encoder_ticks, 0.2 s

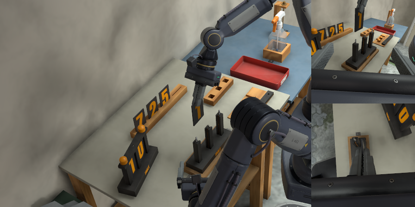R joints -30 33 2 92 6 43 130, 468 88 264, 13 51 -85, 97 -25 0, 2. L joints 33 31 -27 99 56 106 28, 373 334 240, 29 -95 -12, -96 -29 0, 110. Torso joints 577. Base. Camera 56 1143 1259, 36 -67 -65, -92 -37 -13
1712,2419,2068,3099,2119,2536,3526,2,2418,2396,1737,3176,2684,3259,2369,110,577,0,0,2048

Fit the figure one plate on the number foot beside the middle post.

1666,2431,2064,3121,2115,2499,3568,0,2418,2396,1737,3176,2685,3258,2369,110,577,0,0,2048
